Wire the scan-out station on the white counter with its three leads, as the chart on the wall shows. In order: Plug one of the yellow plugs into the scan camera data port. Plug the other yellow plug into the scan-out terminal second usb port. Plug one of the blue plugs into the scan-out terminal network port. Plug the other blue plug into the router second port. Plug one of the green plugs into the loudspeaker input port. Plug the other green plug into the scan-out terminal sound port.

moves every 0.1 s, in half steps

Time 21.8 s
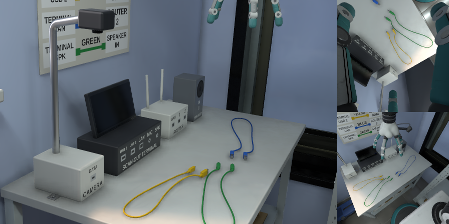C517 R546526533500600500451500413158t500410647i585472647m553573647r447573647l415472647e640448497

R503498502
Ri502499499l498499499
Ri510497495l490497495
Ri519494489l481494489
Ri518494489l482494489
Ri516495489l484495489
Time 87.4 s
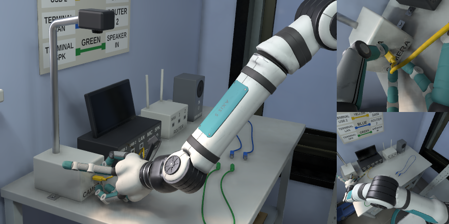C517 R468619487429540559513589455030t500475649i610464632m513518646r487518646l387463629e578518469

R560492459t500504498
R564490448
R563488445497504501500
R559488452493512500500t500502499i502499498m499499500r501499500
R552488475483522501500t500501500m500501500r500500501
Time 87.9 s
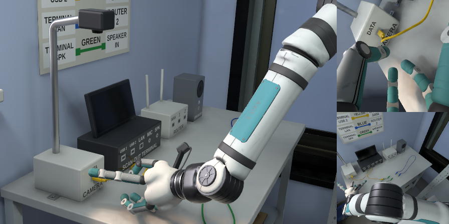C517 R484617474431541560511587453027t500479647i610464632m513517646r487518646l387463629e585511462

R548486501472532504500t500507497i501499499m496496498r503495498l502501502
R544486528465542507500t500501500i502499497m499499500r501499500l500501500
R539486544463548508500t500502500m499499500r502498499
R536488552460552509500t500509495i500501500m495493496r506492495l503501503
R535488551460554509500t500499501i503499497m500500501r500500501l499499499
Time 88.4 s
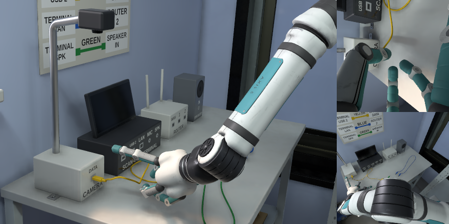C517 R496615481453558567481567429018t500484645i609465633m510515645r490514645l388464630e590503465

R536488549462554510500t500501500m500499500r500499500l500499500
R536488549462554512500t500505498i502499498m497496498r503496498l502500501
R536488549463554511500t500497501i503499498m501501501r499502501l499500499
R534488548463554511500
R534488548465556512500i504499496
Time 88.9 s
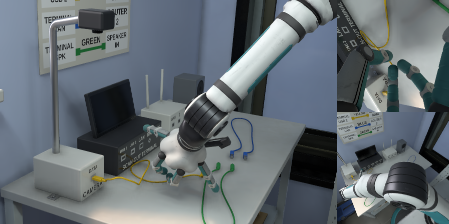C517 R506613494479578560437536431016t500484645i610464632m510513645r491513645l388464630e593496476

R534488548468556511500
R533488546468556511500
R533488546468556511500t500500501
R534490548469558512500
R532490547470558510500
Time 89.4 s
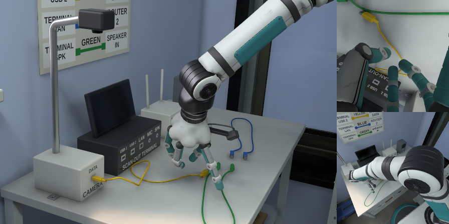C517 R515611506497592539406511468021t500481647i613463629m511515646r490515646l387464629e598490487

R533490546470558510500
R533490546470558510500
R533490546473558510500
R534492544474558508500
R532492540476554509500
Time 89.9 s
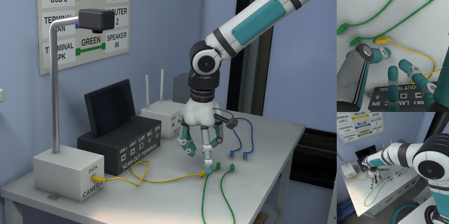C517 R524609518503599513403500523021t500481647i613463629m511515646r490515646l387464629e604486498

R528492535479546508500
R520494526485534505500
R513496517492522502500
R509498508495510501500
R505498503
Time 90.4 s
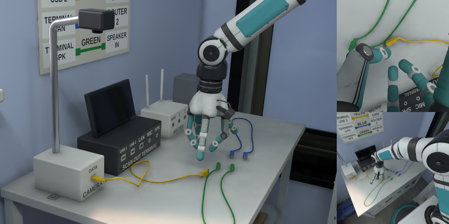C517 R529608523500600500413500550021t500481647i613463629m511515646r490515646l387464629e608484503

R502498501500500500500
hold
R502500501
R504512500
R504528500
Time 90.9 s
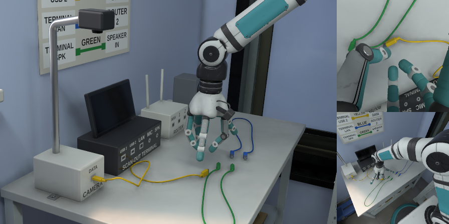C517 R529609523500600500413500550021t500481647i613463629m511515646r490515646l387464629e607485503

R503548499
R502564501
R502562501
R504550500
R504532500
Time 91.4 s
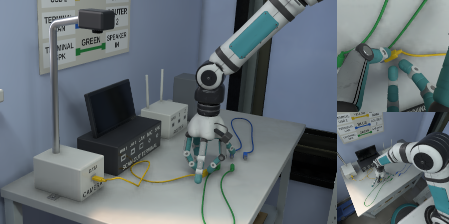C517 R529625523500600500413500550021t500481647i613463629m511515646r490515646l387464629e599491505

R502516501
R502504501
R503500499500502500500
Rt500502499m499499500r500499500
Rt500506499m498497500r502497500
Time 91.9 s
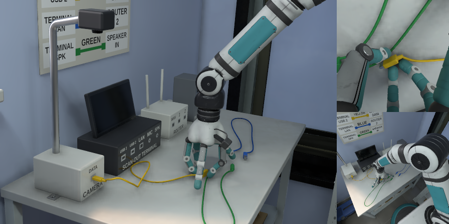C517 R529627523500600500414500550020t500482647i613463629m511515646r490515646l387464629e598492506

Rt500505500
Rt500504500m497496500r502496500
Rt500504500m497496500r502496500
Rt500505500m497496500r503496500
Rt500500499m500500499r503496500
